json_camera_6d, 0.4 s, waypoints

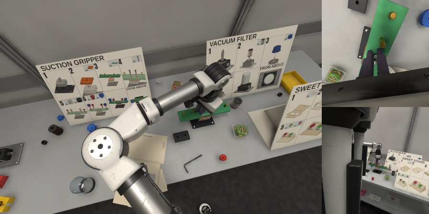R 171 17 625, 3 49 87, -68 -63 38, 9. Base. Camera 655, -4 -49 -87
{"arm": {"position": [0.171, 0.017, 0.625], "rotation": [-0.732, 0.605, -0.315, -0.681, -0.627, 0.378], "gripper": 0.009}, "base": [0.000, 0.000, 0.000]}

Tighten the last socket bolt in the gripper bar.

{"arm": {"position": [0.171, 0.013, 0.628], "rotation": [-0.973, -0.185, 0.136, 0.228, -0.850, 0.475], "gripper": 0.000}, "base": [0.000, 0.000, 0.000]}
